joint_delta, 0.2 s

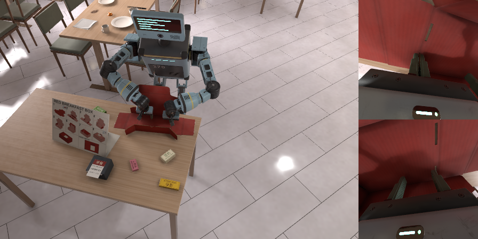R joints 130 17 -120 90 114 -71 -119, 477 -87 33, -24 -4 -97, 3 -100 3, 66. L joints 108 25 -91 89 92 -89 -114, 489 100 17, -23 -1 -97, 3 -100 0, 3. Torso joints 371. Base. Camera 1657 311 1410, -65 -9 -76, -13 99 0

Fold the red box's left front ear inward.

R554517512515523478502479 L490498494494494509498501 B500500500
